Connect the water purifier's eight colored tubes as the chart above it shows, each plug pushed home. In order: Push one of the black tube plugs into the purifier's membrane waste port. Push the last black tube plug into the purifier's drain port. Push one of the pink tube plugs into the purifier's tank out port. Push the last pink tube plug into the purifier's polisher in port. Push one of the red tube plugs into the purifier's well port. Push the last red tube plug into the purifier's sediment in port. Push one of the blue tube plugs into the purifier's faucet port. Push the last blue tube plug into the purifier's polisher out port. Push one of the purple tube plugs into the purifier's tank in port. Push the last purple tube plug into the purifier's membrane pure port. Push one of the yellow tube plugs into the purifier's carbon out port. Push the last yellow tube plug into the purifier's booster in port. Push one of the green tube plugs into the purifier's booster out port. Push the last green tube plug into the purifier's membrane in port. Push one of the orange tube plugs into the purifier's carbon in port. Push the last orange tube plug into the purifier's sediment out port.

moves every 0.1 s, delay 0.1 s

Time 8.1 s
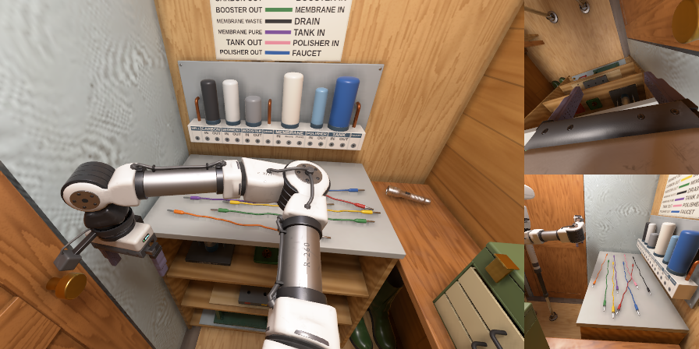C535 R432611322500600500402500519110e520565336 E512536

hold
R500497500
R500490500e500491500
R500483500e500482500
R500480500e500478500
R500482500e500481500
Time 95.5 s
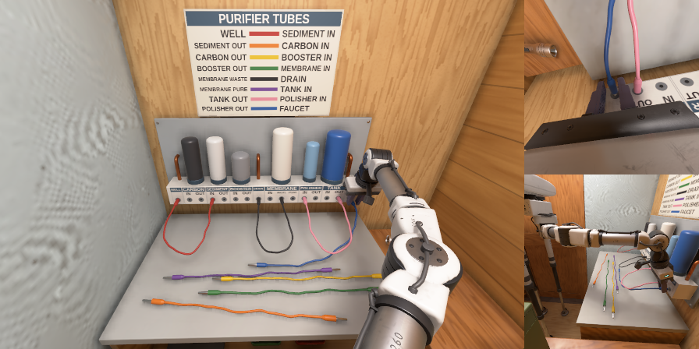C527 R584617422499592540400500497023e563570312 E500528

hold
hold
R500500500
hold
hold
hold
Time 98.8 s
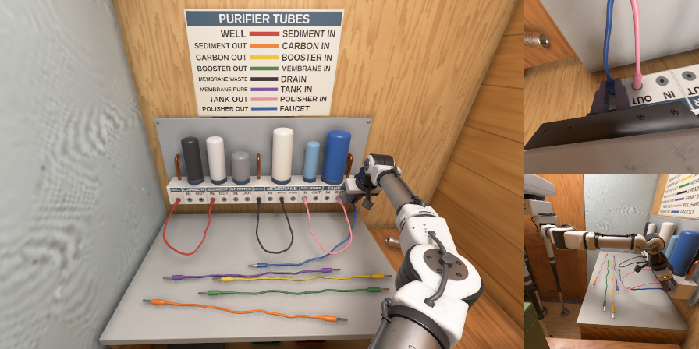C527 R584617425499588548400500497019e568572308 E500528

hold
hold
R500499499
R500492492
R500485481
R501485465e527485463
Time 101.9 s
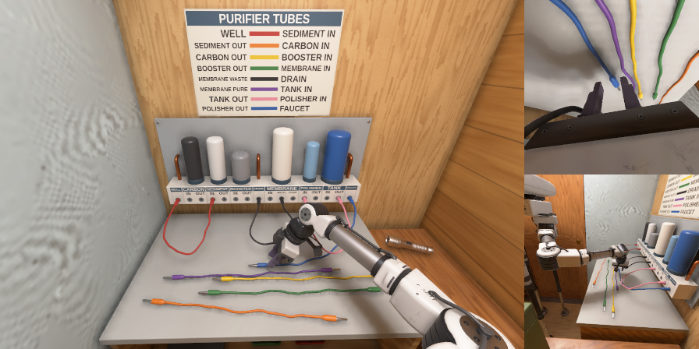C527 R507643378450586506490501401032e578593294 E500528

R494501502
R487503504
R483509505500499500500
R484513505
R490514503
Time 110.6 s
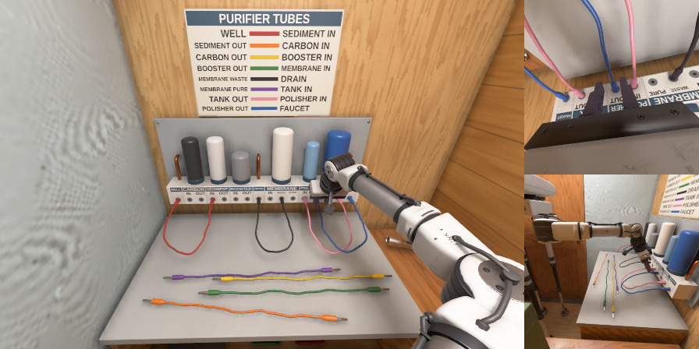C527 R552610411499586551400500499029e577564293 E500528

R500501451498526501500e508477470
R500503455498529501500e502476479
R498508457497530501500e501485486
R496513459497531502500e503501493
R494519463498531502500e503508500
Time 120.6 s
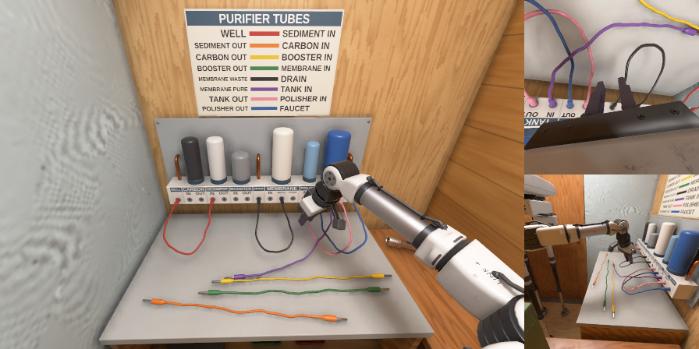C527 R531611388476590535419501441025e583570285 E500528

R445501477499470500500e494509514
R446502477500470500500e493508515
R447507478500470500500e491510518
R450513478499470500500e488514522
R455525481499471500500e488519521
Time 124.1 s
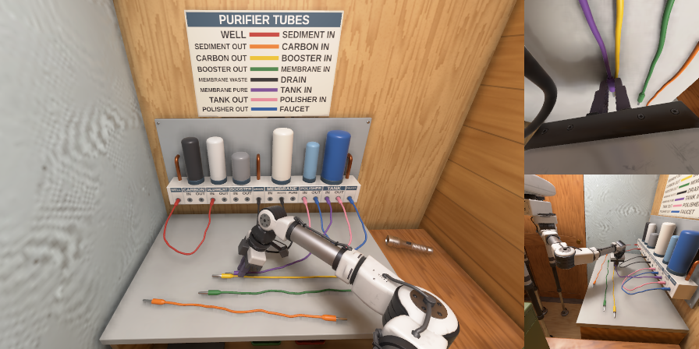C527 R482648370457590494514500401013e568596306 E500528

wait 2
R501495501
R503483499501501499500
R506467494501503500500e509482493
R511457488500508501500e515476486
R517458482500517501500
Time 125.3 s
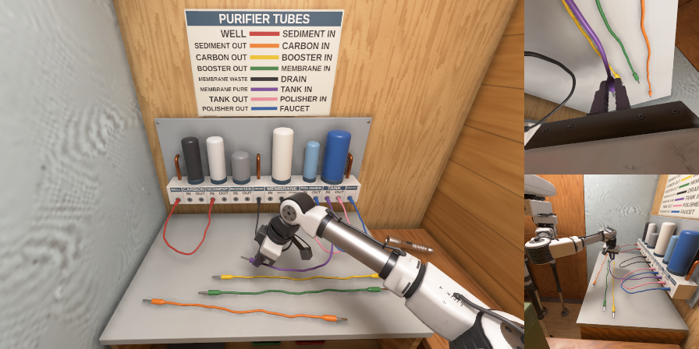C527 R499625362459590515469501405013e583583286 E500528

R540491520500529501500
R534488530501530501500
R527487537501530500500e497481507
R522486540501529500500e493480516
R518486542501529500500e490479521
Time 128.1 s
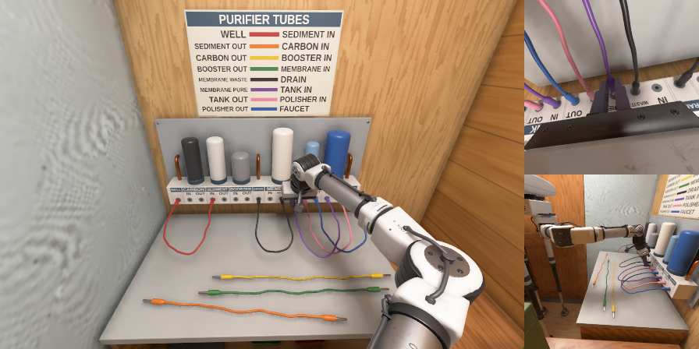C527 R529616419497589545400500493013e566570310 E500528

R499501524
R499502518
R499502517
hold
R499502508
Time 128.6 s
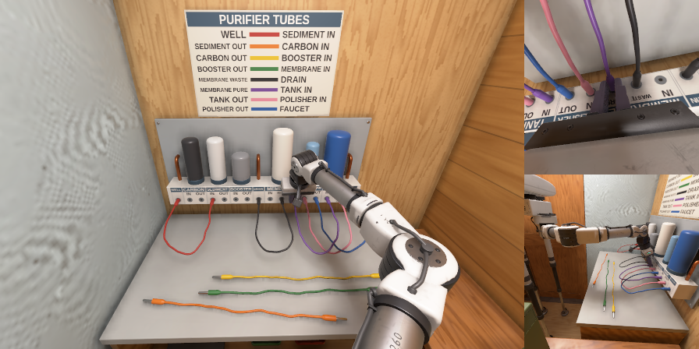C527 R529615424497589545400500494013e563571313 E500528

R499502504e502498498
R499502500
R499502499
hold
hold
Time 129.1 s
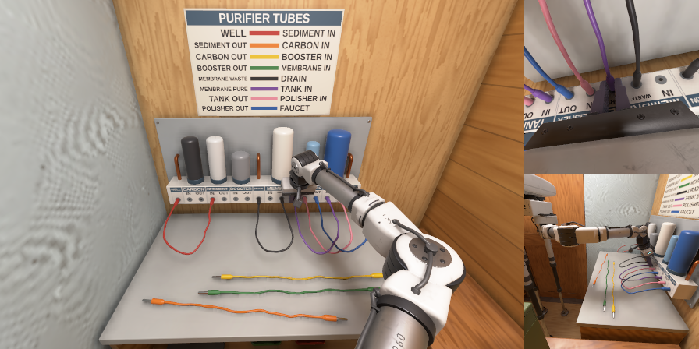C527 R529615424497588547400500494013e564570311 E500528

R499502500500499500519
hold
hold
hold
hold
hold
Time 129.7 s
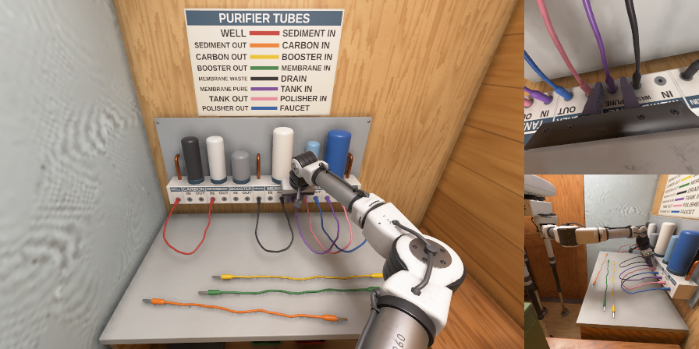C527 R529616424497588547400500493032e564570311 E500528

hold
hold
R500495496
R500487487
R500484471
R499488454e526489468
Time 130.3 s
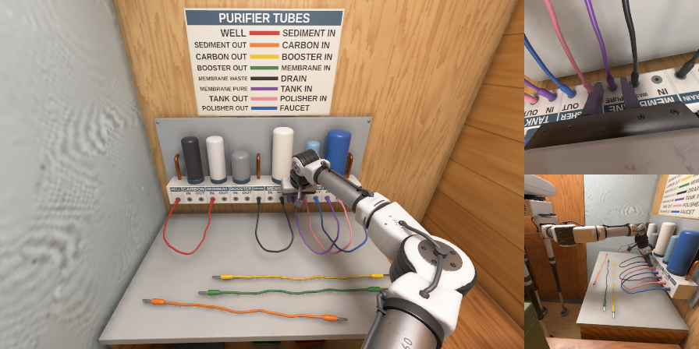C527 R529612420497588548400500493032e565569309 E500528

R491494447500494500500e528493463
R476498448501483500500e524500466
R463502455501474501500e518508474
R455503463501470501500e512513484
R452503468502469501500e505515495
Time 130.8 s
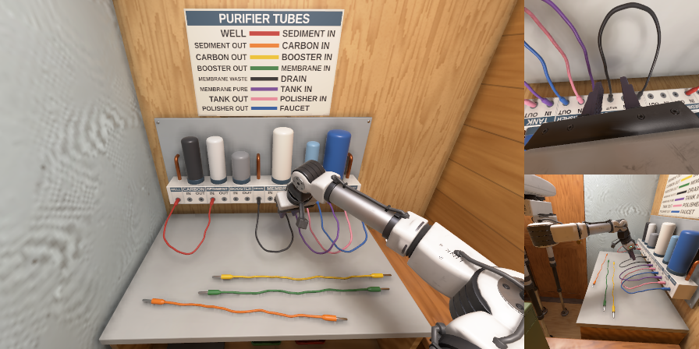C527 R518610394484587547406501467032e578567293 E500528

R450504469502468502500e502517500
R451508470502468502500e500519503
R453514472502468502500e498523506
R456523474501468502500
R460532476501468502500
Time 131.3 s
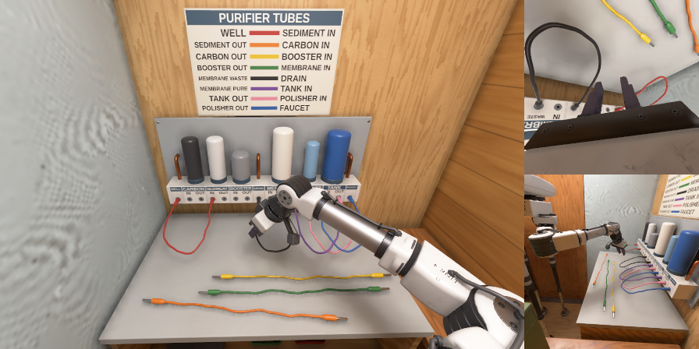C527 R493614378458584533440501420032e579576292 E500528

R465538479501469503500e491536511
R470542481501470503500e489534511
R476537485501476502500
R484527490500486501500
R491514494
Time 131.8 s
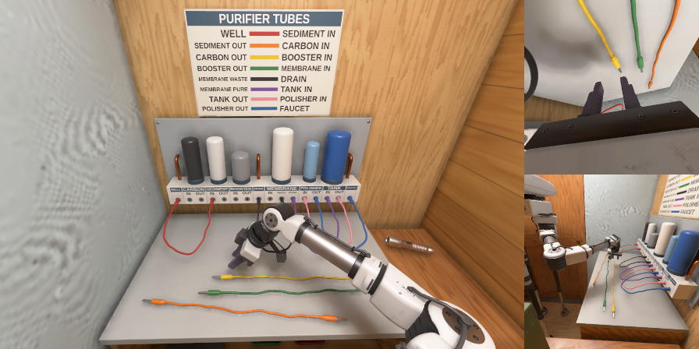C527 R477634368443582509486501401032e574595298 E500528

R497506497500499500500
R499502499
hold
hold
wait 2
R497507500
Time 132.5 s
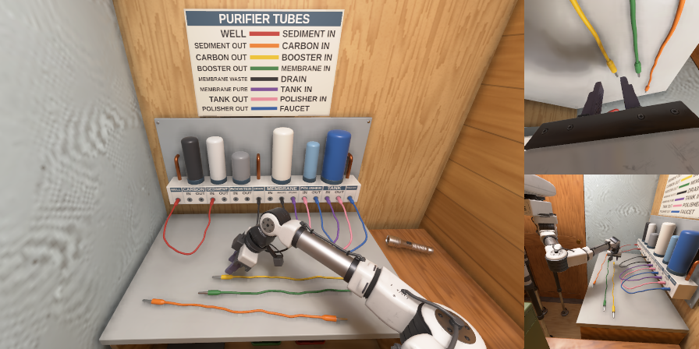C527 R475637367443582507489501401032e573598299 E500528

R494515500
R492522500
R493525500e496509502
R495522500
R499516500
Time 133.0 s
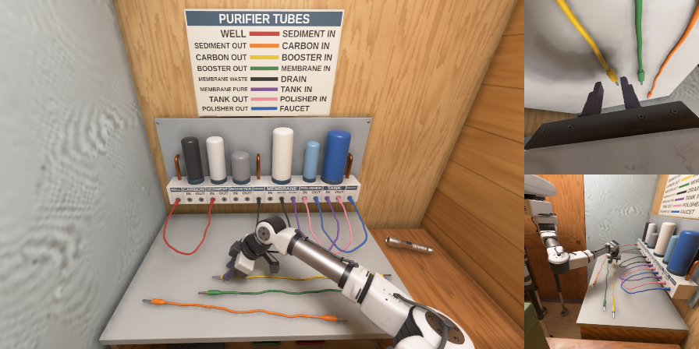C527 R472645367443582507489501401032e572602300 E500528

R500508500
hold
R500503499500499499469
hold
hold
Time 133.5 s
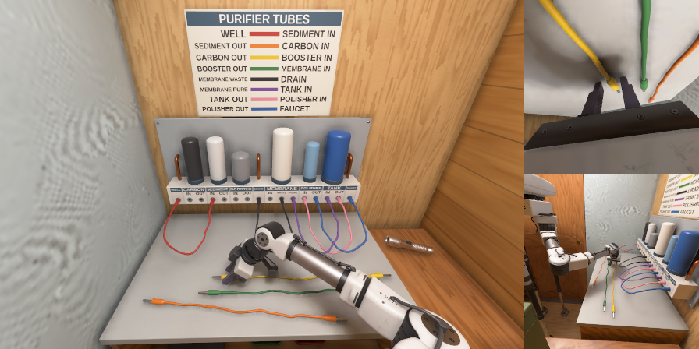C527 R472649367443582507489501401032e571603300 E500528

R501503502500501500500
hold
hold
hold
hold
R499491502
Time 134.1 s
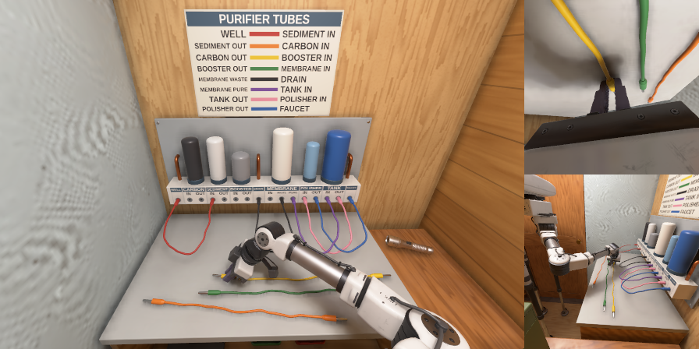C527 R472649367442581507489501401012e571603300 E500528

R498478503500503499500
R495465504500513500500e504477503
R493459507500523500500e505470503
R490459512500528501500e502468506
R486462516500529501500e493469514
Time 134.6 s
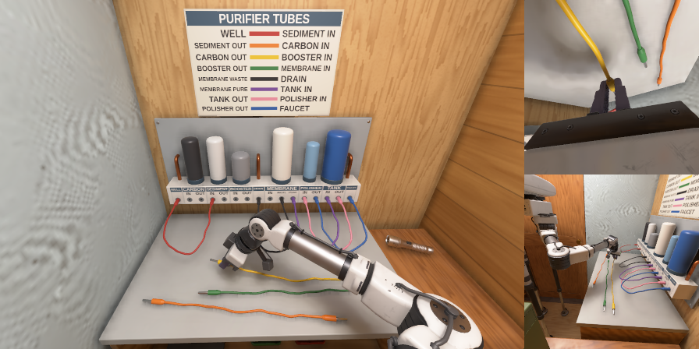C527 R469633369446582520466501406012e572595301 E500528

R481467520500530501500e484470522
R477472524500530500500e477470528
R475477527500530500500
R474480528500531501500
R473482529500531501500
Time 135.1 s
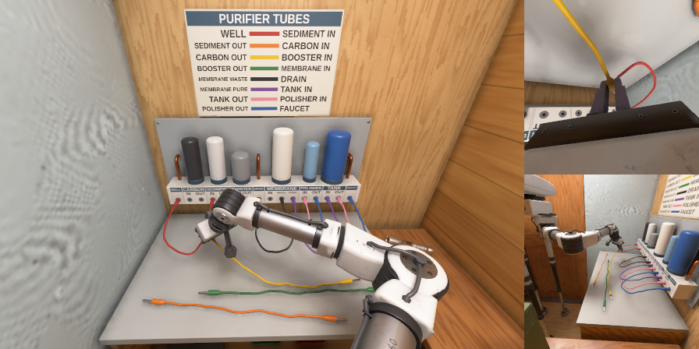C527 R457617383467582547418500443012e558577317 E500528

R473483529501530500500e451478532
R472484529501530500500e445479530
R474488530500529500500e443483526
R481500536500523500500e450494520
R490511541500515500500e461503514
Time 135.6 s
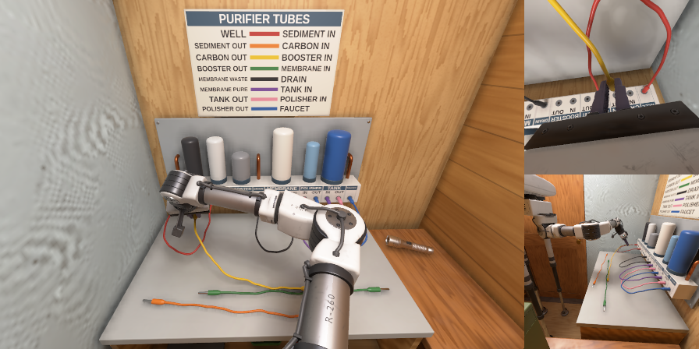C527 R444611397493582557401500487012e536569330 E500528

R496514535500508501500
R500510524
R501506511
R501503503
hold
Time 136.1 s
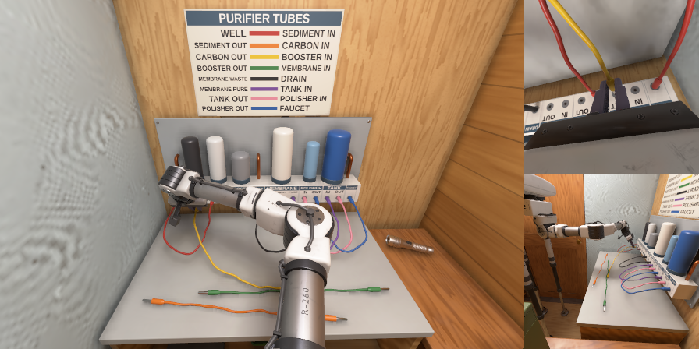C527 R442615411498582558400500498012e523571334 E500528

hold
R500500500
hold
hold
hold
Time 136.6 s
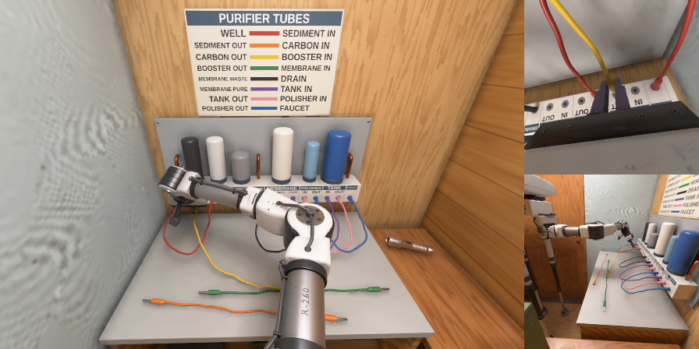C527 R442615411498582558400500498012e523571334 E500528

R500501503
R500502507
R500502508
R500501508
R500500509
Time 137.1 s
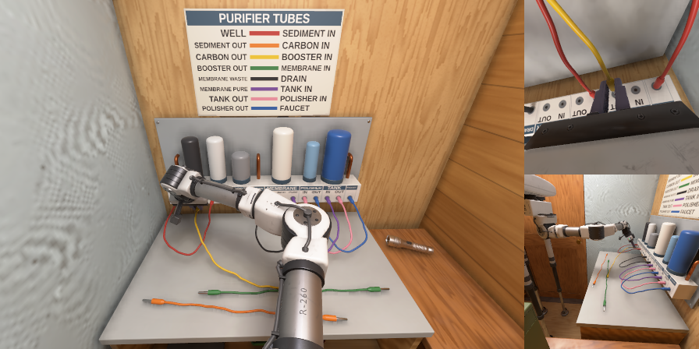C527 R442616413498582558400500497012e522572334 E500528

R500499510
R500499512
R500500513
R500500515
R500500515e491497502
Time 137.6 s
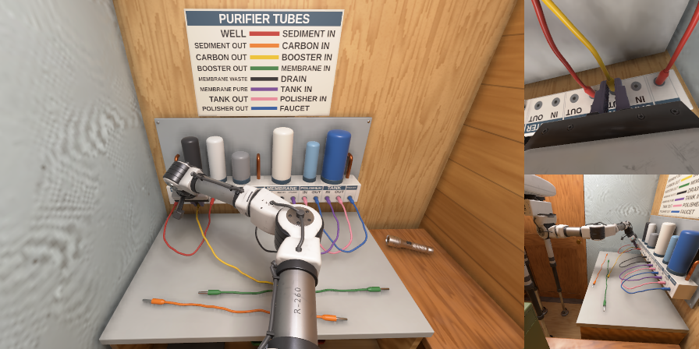C527 R442616419498582557400500497012e519573336 E500528

R500499516
R500499513
R501499509
R501500508503500500500
R501500504
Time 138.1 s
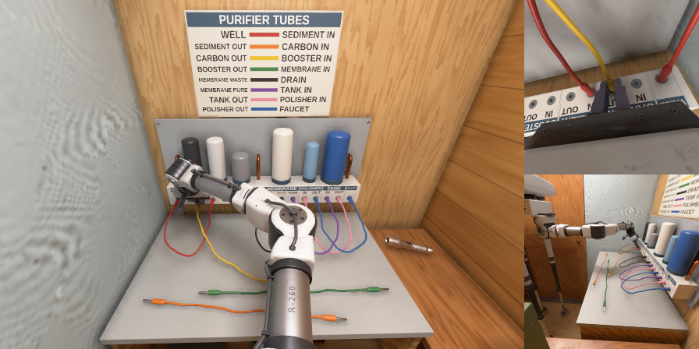C527 R441616422499583555400500498012e516572336 E500528

R501500500
R501500499
hold
hold
R500500500500500500518
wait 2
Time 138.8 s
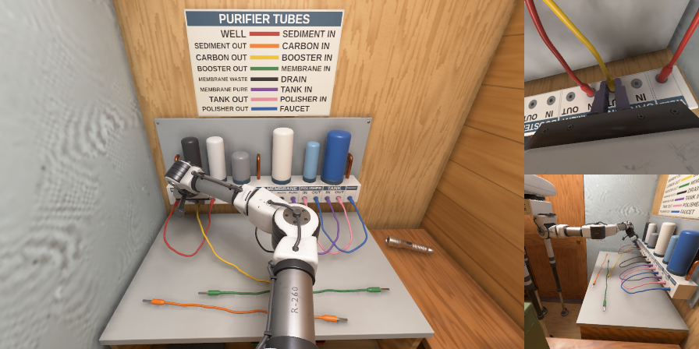C527 R442616421498582558400500497012e517572336 E500528

hold
hold
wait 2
R500500501
R500495496
R500487486
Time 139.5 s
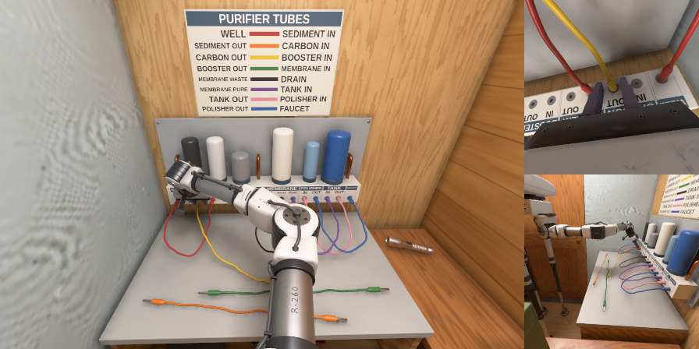C527 R442616421498582558400500497030e517572336 E500528

R501484472
R502488456e523488493
R511496448499506500508e525489492
R525506448498516500500e523492492
R537512454497525500500
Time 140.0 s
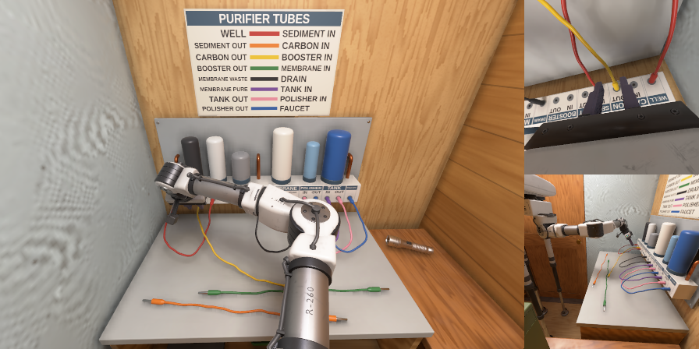C527 R444610404500582558400500500030e527568333 E500528

R545516460496529501500
R548517464496531502500e522505492
R549517466496532502500e522503491
R549517466496532502500e522490488
R549518466496531502500e521478485
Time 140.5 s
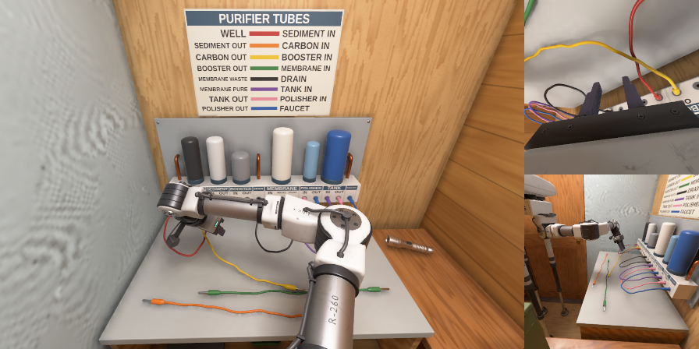C527 R467618383525585547413498549038e539569328 E500528

R549519466496531502500e522482484
R548520466497532503500e524485482
R548520467498532503500e526493481
R548520467498532503500e529503480
R546520467498531504500e531511478
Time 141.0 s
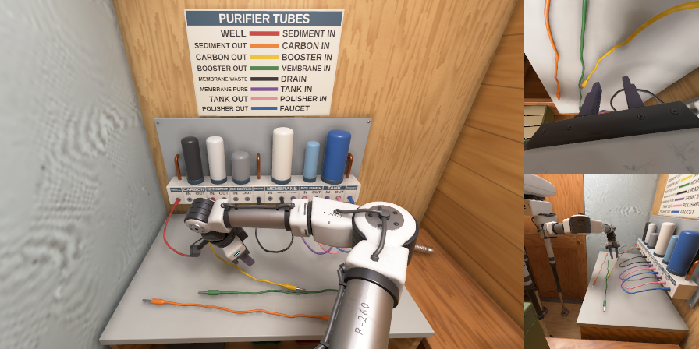C527 R492628365541588524453498588038e552561319 E500528

R543520469498529504500e529501475
R536516474499522502500e522491477
R525510482499513501500e516492482
R514506490
R506503496
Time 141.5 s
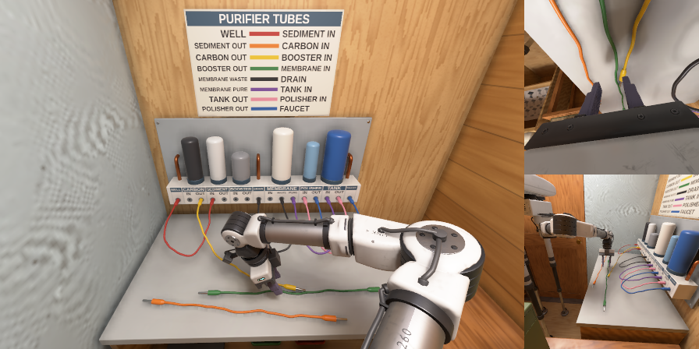C527 R513637350542591502497499600038e566561307 E500528

R502501499500500500500
hold
hold
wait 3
R499500501
hold
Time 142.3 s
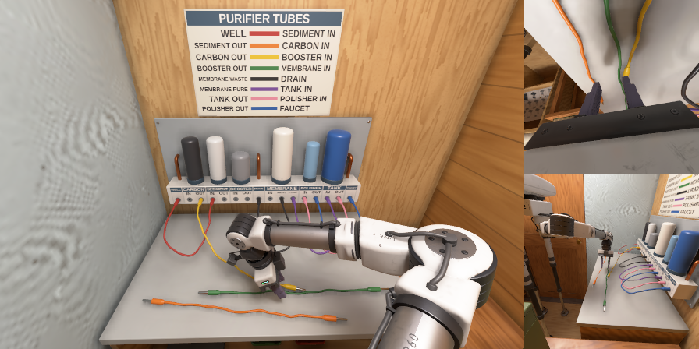C527 R514637350542591502497499600038e567561306 E500528

hold
hold
R504499507499502500490
R508499515499503500500
R511502521499505500500
R513506523500506500500
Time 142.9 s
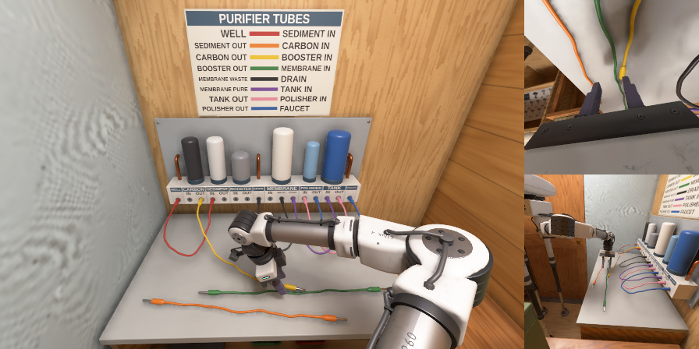C527 R516637353542591501499500600033e566561307 E500528

R512516515500506500500e498507504
R509524505500504500500e500511503
R505523500501502499500
R502516500501501500500
R501508503
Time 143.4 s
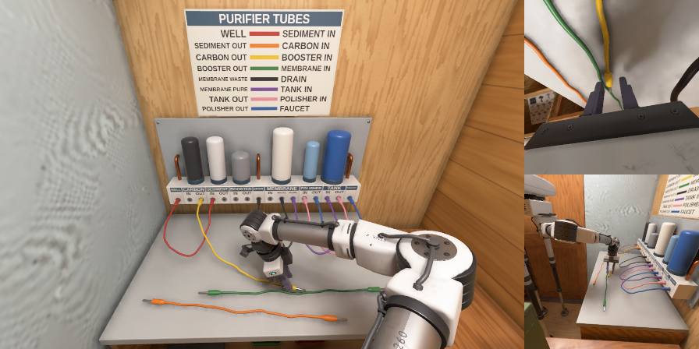C527 R521646359542591496508500600028e566567309 E500528

R501502506500500500500
R500501506
R500502504
R500504502
R500507501
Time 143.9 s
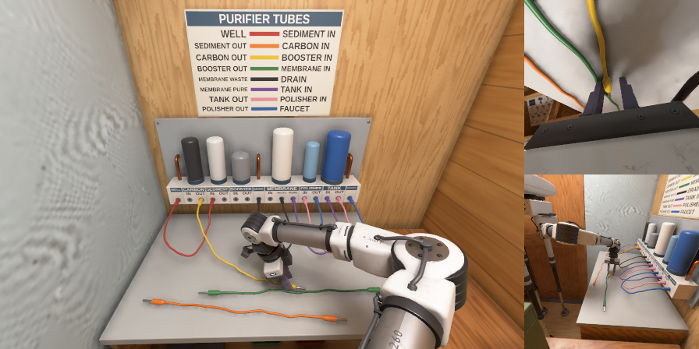C527 R521648361542591496508500600029e565569310 E500528

R500507501500500500472
hold
hold
hold
R501507503
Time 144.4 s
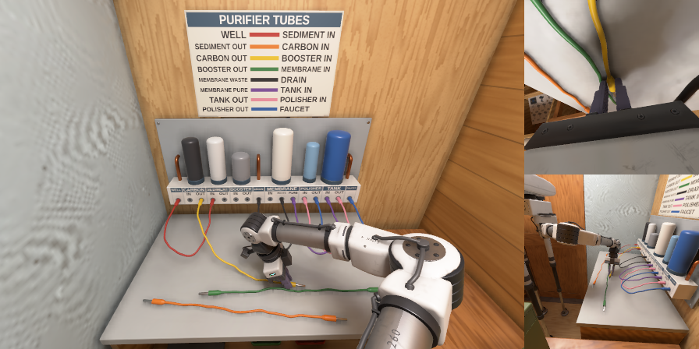C527 R521648361543590495508502600013e565569311 E500528

hold
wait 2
R500495501
R498482498502497500500e504485493
R494467491501487500500e505474488
R489456486500477500500e506469484
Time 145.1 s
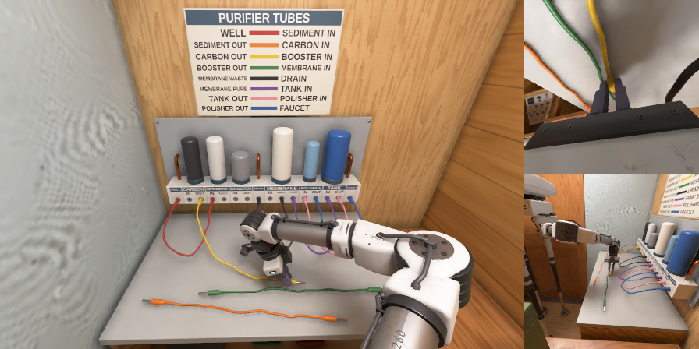C527 R520643360543590498504500600013e565566309 E500528

R481455491500472499500e502471488
R474460501500470499500e495476496
R468469515499470499500e488484506
R464477526500470499500e484491513
R463483533500470499500e483496516
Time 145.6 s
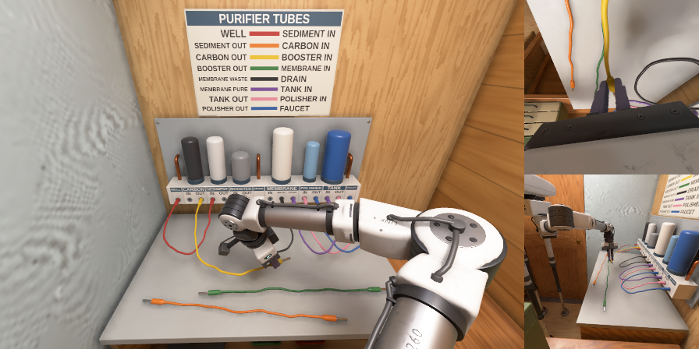C527 R508622361539590520453500588013e564553306 E500528

R463485535501469500500e483498515
R463486535501469500500e485501514
R463487535501470500500e484502514
R463488536501470500500e485505514
R464489537501469500500e486507513
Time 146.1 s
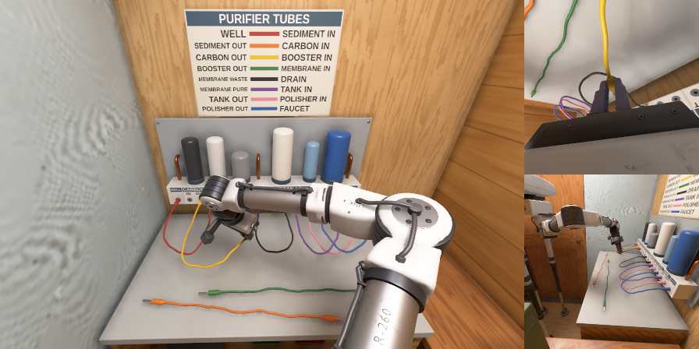C527 R487615379522590538413501549013e555552314 E500528

R470495541501469500500e489511512
R478502545501471500500e491516512
R488507548501477500500e490518513
R495508547501484501500e488518513
R499506538501492501500e489513510
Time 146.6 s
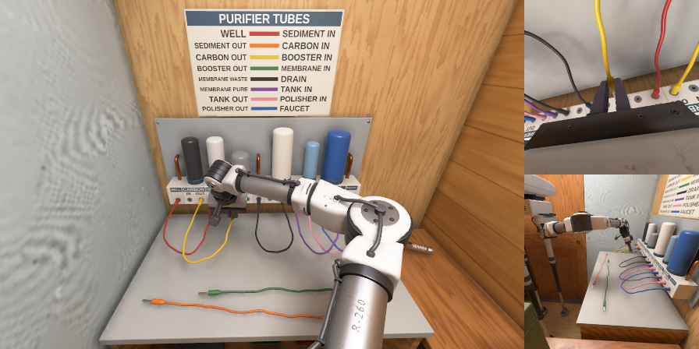C527 R475614402501589545400501502013e548559321 E500528

R501503526
R501501513501500500500
hold
hold
hold
hold
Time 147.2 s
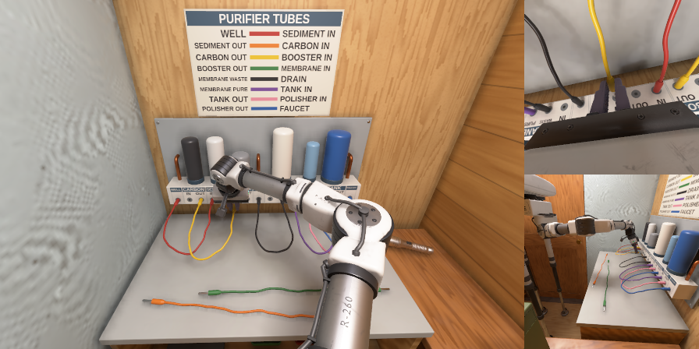C527 R475616412499589546400500497013e544562325 E500528

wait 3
R499499501498500500500
R498499502496500500500
R498499505
R500500507
R501499509
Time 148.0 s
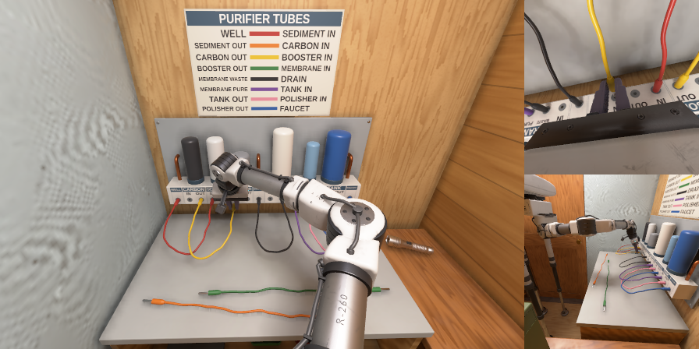C527 R474615413499591542400500497013e542563326 E500528

R500499510
R500500512
R500500514
R500500515
R500500515
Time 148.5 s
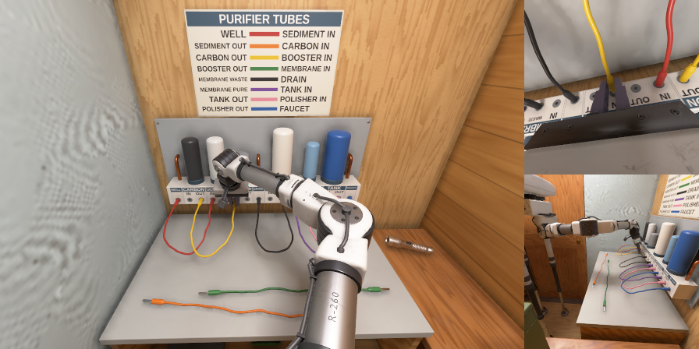C527 R474615419499591541400500497013e538564328 E500528

R499500515
R499500514e493499503
hold
hold
R500500504
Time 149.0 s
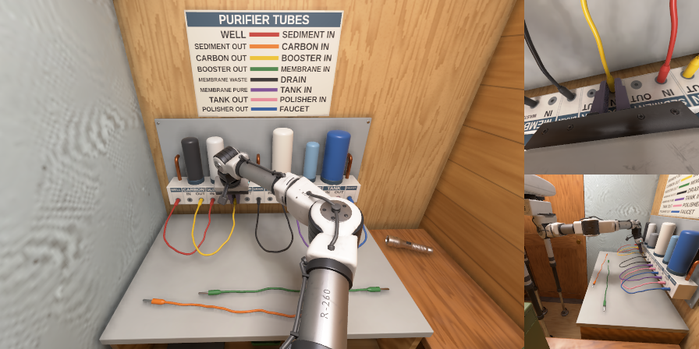C527 R474615422499592540400501497013e534565330 E500528

R500500500
R499500499
R499500499
hold
hold
R499500499500500500517
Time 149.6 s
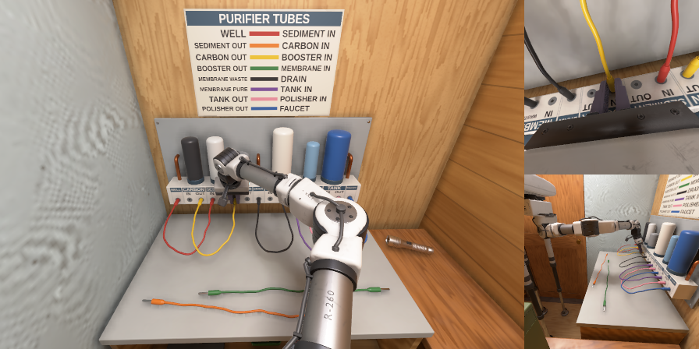C527 R474615421499591542400500498013e536564329 E500528

R499500500
hold
hold
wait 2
R501500500
hold
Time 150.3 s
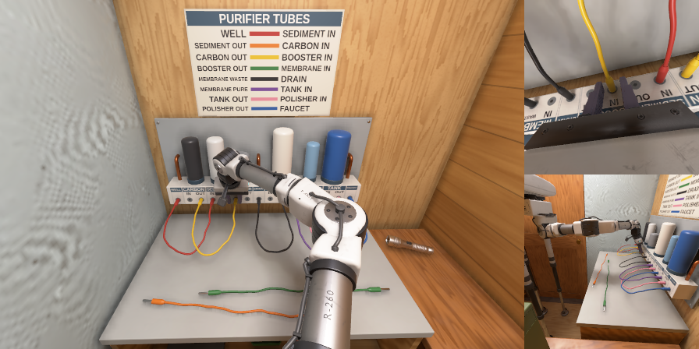C527 R474615421499591542400500497030e536564329 E500528

R500495496
R500487487
R501484472e517485489
R501487456e527483482
R499493449500493500500e533488478
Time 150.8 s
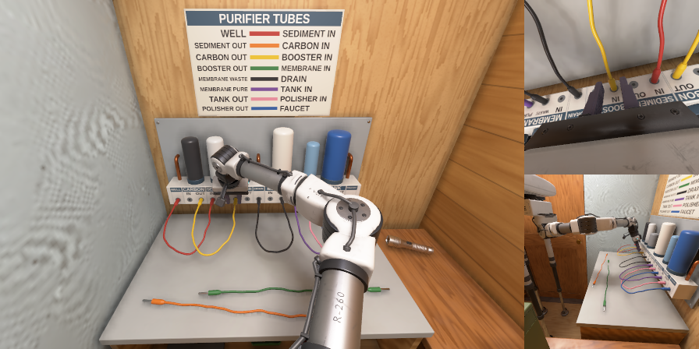C527 R474610413499590543400500497030e540561326 E500528

R498499450501482500500e536498477
R496502456502474501500e537506476
R495503461502470501500e533511478
R494505464502469501500e530515479
R494508465502469502500e526519481
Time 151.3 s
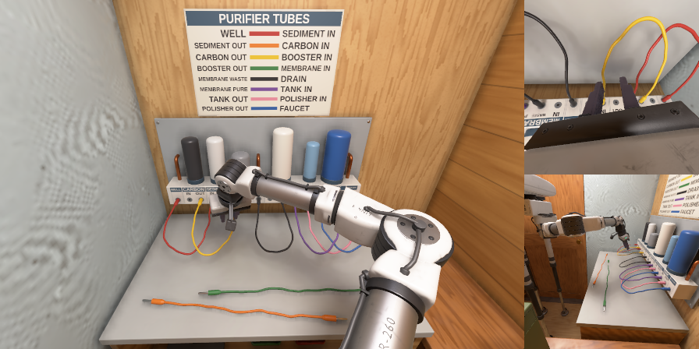C527 R473610389482589542409501459030e558560315 E500528

R494512466502469502500
R494516468502469502500
R495520470502469503500
R496523472501469503500e513533488
R496525474501470503500e508532491
